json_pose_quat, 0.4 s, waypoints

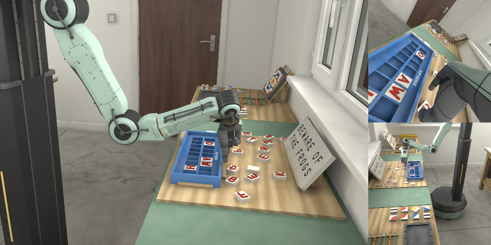R 570 218 80, 8 2 -100, -5 100 1, 32, tips 19 21 148, 19 92 150, 8 52 88, -13 49 79. Base. Camera 721 -967 614, -24 91 -33, 96 27 3
{"arm": {"position": [0.570, 0.218, 0.080], "rotation": [0.038, -0.026, 0.999, 0.008], "gripper": 0.032, "thumb": [0.019, 0.021, 0.148], "index": [0.019, 0.092, 0.150], "middle": [0.008, 0.052, 0.088], "ring": [-0.013, 0.049, 0.079]}, "base": [0.000, 0.000, 0.000]}

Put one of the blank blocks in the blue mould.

{"arm": {"position": [0.661, 0.241, 0.061], "rotation": [0.083, 0.027, 0.996, 0.012], "thumb": [0.019, 0.020, 0.148], "middle": [0.007, 0.052, 0.089]}}
